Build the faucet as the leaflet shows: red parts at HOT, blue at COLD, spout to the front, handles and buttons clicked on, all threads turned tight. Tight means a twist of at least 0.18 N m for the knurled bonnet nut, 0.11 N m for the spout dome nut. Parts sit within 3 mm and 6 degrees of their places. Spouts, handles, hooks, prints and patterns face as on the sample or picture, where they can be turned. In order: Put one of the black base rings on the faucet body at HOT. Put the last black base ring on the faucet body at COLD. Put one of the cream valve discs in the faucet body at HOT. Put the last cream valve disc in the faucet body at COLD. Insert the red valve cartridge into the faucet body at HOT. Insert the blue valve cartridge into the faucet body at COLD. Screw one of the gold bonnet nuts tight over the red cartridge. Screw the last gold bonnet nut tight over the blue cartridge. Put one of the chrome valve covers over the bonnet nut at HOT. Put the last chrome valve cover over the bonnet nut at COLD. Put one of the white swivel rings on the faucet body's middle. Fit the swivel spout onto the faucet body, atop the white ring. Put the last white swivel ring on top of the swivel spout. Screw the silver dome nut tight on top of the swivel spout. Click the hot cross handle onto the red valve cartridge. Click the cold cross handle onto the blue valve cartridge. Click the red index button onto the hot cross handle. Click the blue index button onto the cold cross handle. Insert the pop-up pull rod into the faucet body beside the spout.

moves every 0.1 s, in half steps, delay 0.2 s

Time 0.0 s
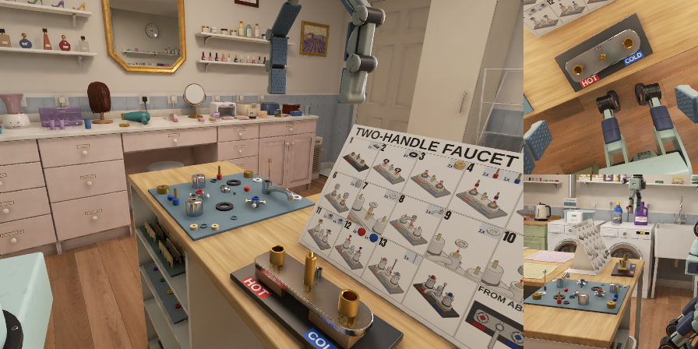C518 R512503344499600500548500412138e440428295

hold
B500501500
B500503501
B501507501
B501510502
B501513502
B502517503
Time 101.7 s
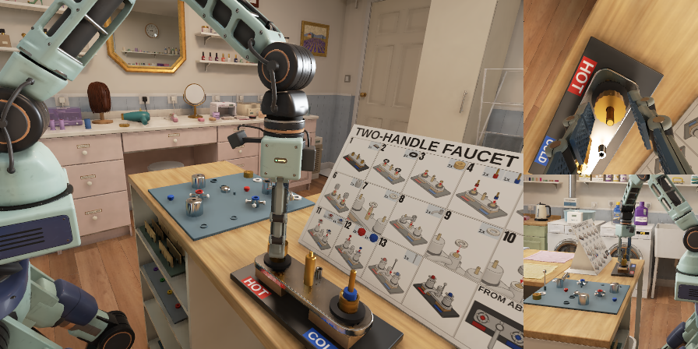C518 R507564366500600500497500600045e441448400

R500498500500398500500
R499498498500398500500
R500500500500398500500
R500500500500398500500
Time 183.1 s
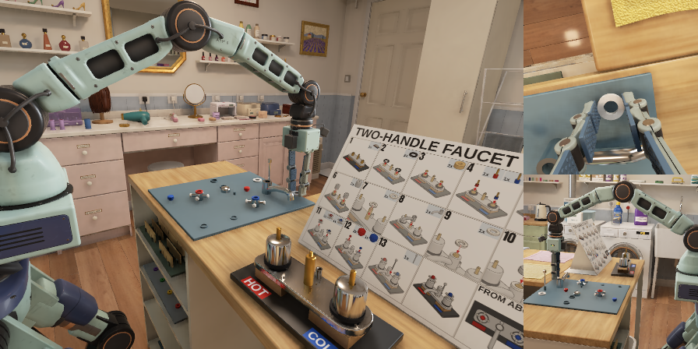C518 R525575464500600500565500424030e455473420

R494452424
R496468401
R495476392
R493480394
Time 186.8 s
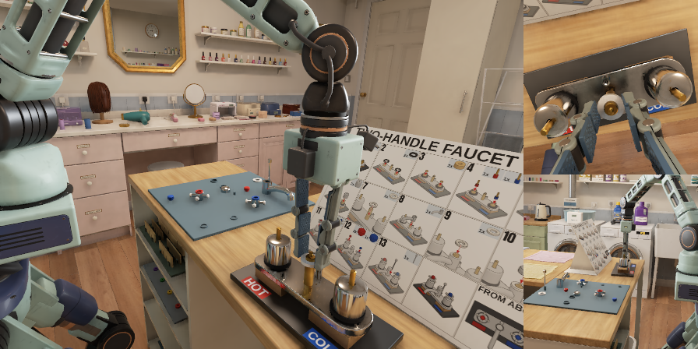C518 R520561352500600500565500424030e444449369

R500512500
R500512500
R500512500
R500512500
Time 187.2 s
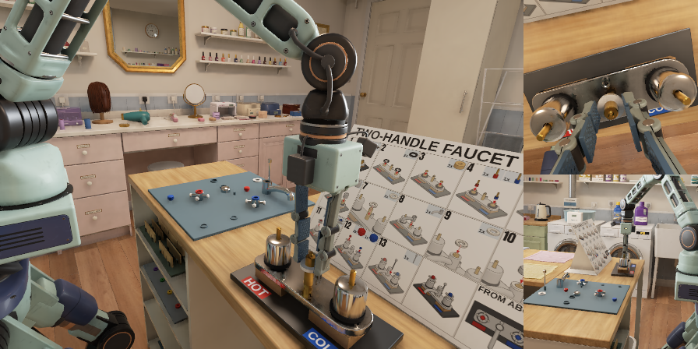C518 R520564352500600500565500424030e445449369

R500510500
R500510500
R500510500
R500512500
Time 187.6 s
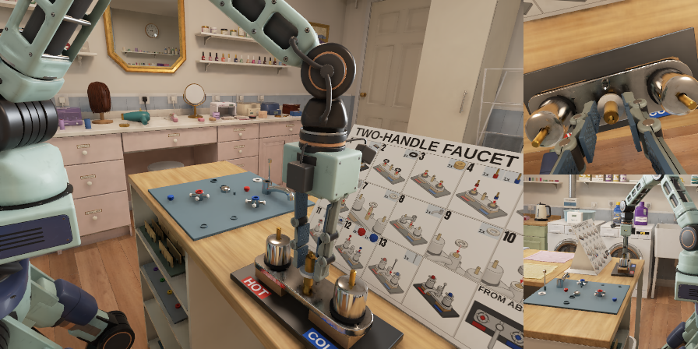C518 R520566352500600500565500424030e446450369

R500512500
R500512500
R500510500
R500510500
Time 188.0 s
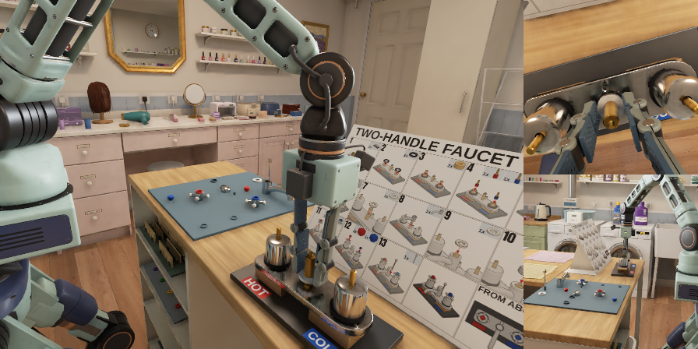C518 R520569352500600500565500424030e447451368

R500510500
R500508500
hold
hold
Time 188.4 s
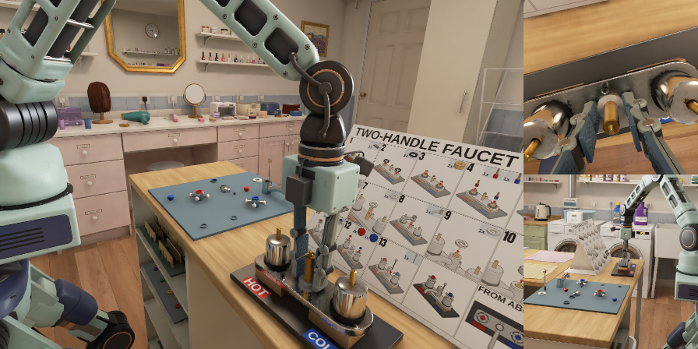C518 R520571352500600500565500424030e448452368

hold
R500502500500500500510
hold
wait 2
R500498500
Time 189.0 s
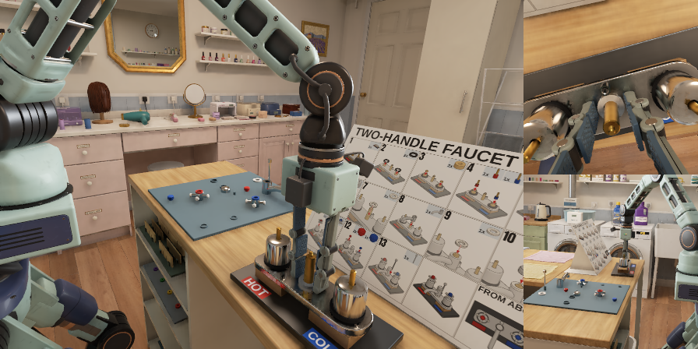C518 R520571352500600500565500424041e448452368

R500492500
R500482500
R500468500
R500456500
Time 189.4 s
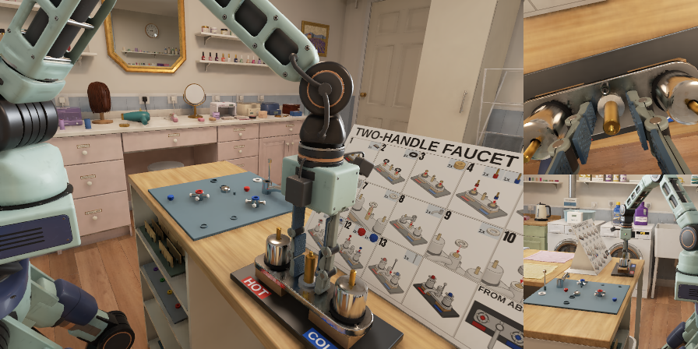C518 R520570352500600500565500424041e447451368

R500442500
R501434504500498500490
R496442527500494500500
R494458552501486502500
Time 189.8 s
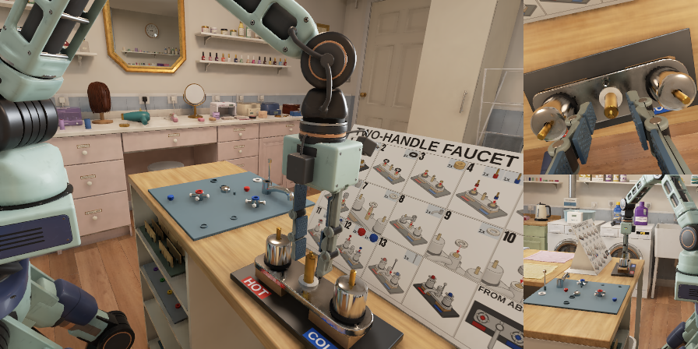C518 R520559352500600500565500424041e443447369

R493480572501474502500
R493496579501466502500
R491504590501464502500
R490508596501464502500
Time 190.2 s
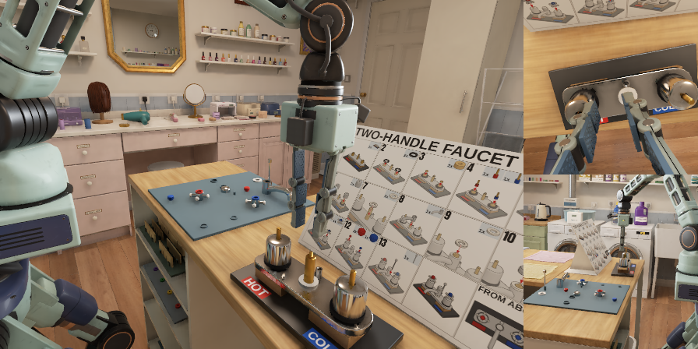C518 R518551365500600501576501435031e439444374

R491508598500464500500
R491508593502464499500
R491508593503462501500
R490508596503462501500
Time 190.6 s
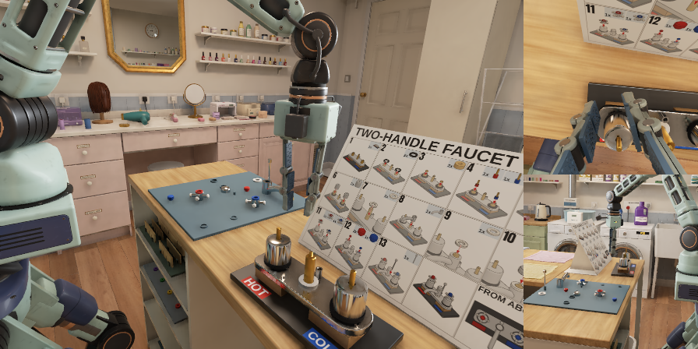C518 R516553385499600501591501458031e438443380

R491508593503464501500
R490508589503464501500
R493508589503466501500
R491510593503468501500
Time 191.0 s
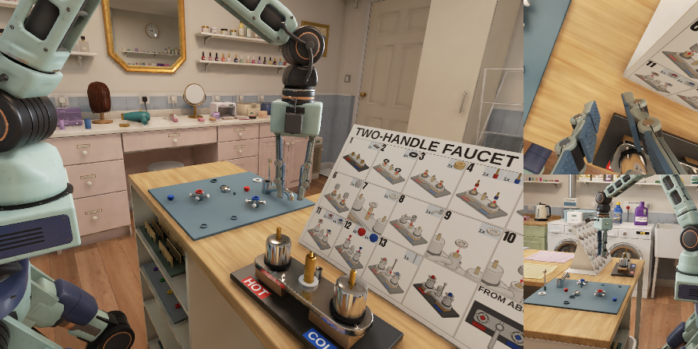C518 R514555406499600502599502485031e440444385

R490512596502466499500
R490514599502464499500
R491516600503464501500
R491520600503462501500
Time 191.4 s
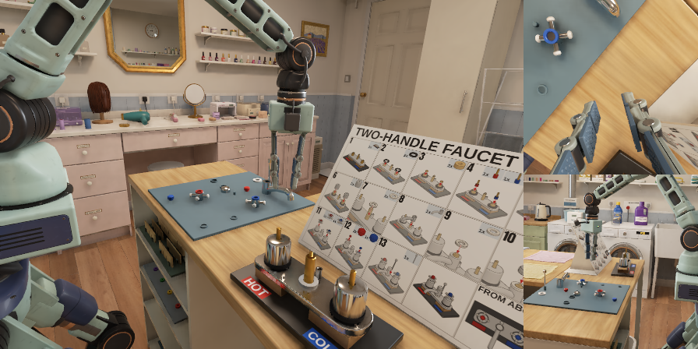C518 R512557426498600503599502512031e443447392

R491522600503462498500
R491524600503462498500
R490524596503464498500
R493524587502468499500
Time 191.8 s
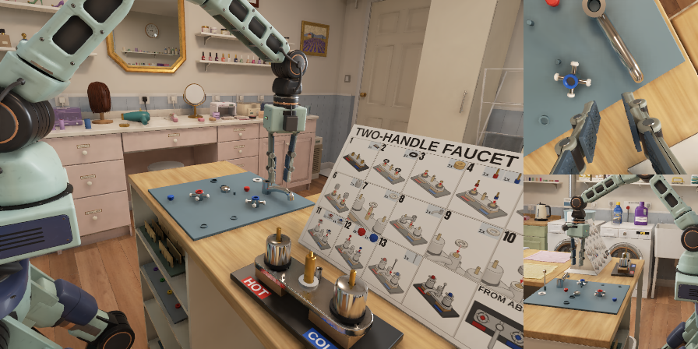C518 R509561449497600504592501539031e448454401

R494524559503478501500
R496526527503490501500
R500518507
hold
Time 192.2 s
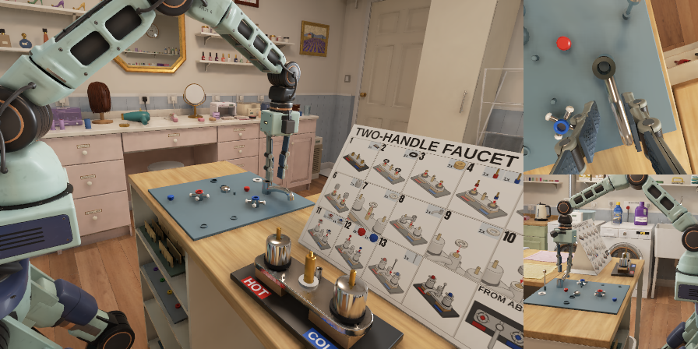C518 R508567464496600504582501557031e452461407

hold
hold
hold
R498510501500498500500
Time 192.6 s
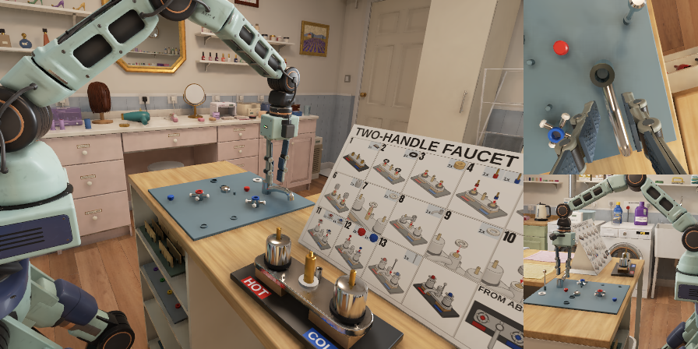C518 R508568465496600505582500558031e452461407

R499520503500496500500
R499530503500496500500
R501532502
R500524500
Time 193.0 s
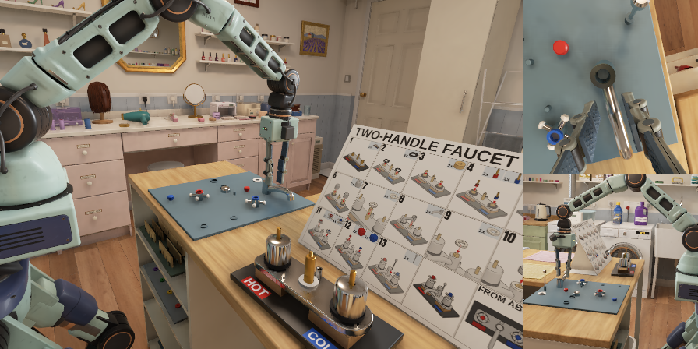C518 R508571465496600504581500559031e453463408

R498516501
hold
R500502500
hold
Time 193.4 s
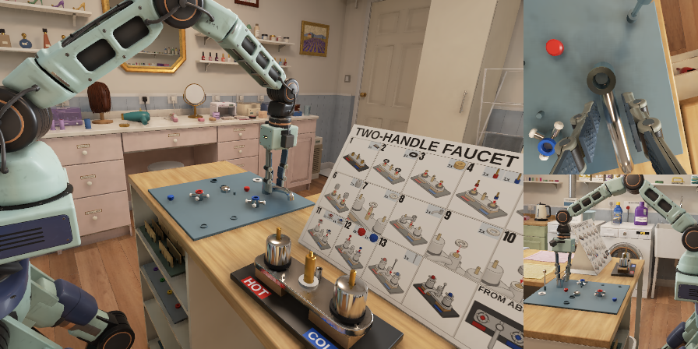C518 R507576466496600504580500560031e454464409

hold
R500500500500500500478
hold
hold
hold
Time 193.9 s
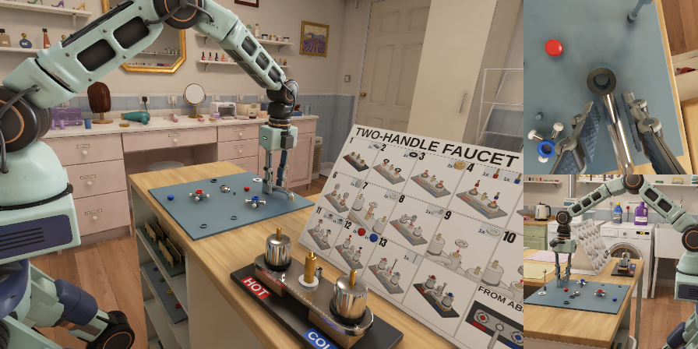C518 R507576465496600505580500560026e454464409

hold
hold
hold
hold
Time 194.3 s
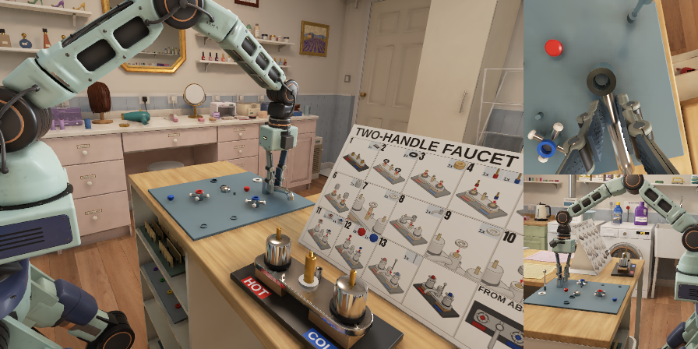C518 R507576465496600505580500560017e454464409

R500496500
R500488500
R500476500
R500464500
R500452500
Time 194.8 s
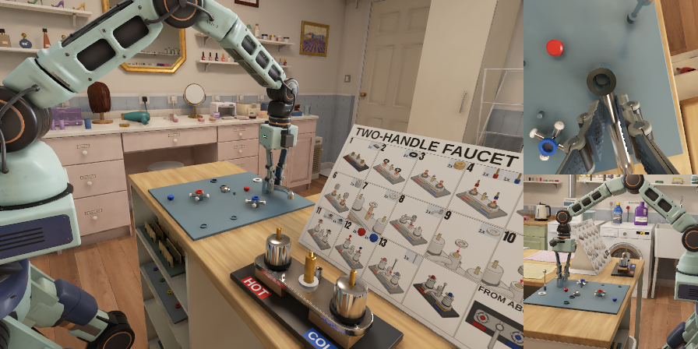C518 R507574465496600505580500560017e453463408

R500440500
R500438483
R502444453500502500500
R502456436500510500500
